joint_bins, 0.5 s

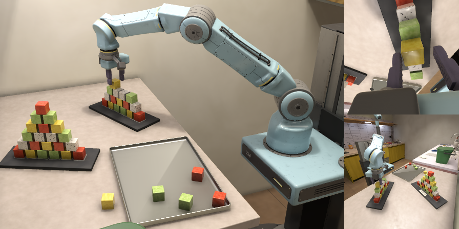R joints 24 48 -22 58 -10 90 -6, 594 -363 1013, 1 0 -100, -90 -44 -1, 46. Torso joints 491. Base. Camera 865 959 1543, -32 -83 -45, -93 36 0

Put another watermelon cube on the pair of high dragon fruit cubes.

93 93 121 181 132 106 137 163 128 128 128 128
